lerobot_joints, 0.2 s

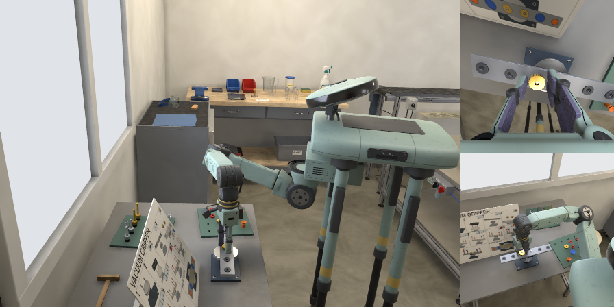R joints 5 105 -71 116 -68 100 88, 451 337 119, 0 0 -100, 46 -89 0, 36. Torso joints 616. Base. Camera 232 1404 860, 19 -91 -36, -98 -21 4
{"j1.pos": 4.7, "j2.pos": 104.9, "j3.pos": -70.6, "j4.pos": 115.6, "j5.pos": -67.9, "j6.pos": 100.2, "j7.pos": 88.3, "grip.pos": 30, "t1.pos": 615.7, "forward.pos": 0.0, "left.pos": 0.0, "turn_left.pos": 0.0}

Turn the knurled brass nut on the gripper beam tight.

{"j1.pos": 4.5, "j2.pos": 105.0, "j3.pos": -70.7, "j4.pos": 115.6, "j5.pos": -68.1, "j6.pos": 100.4, "j7.pos": 60.0, "grip.pos": 30, "t1.pos": 615.6, "forward.pos": 0.1, "left.pos": 0.0, "turn_left.pos": 0.0}
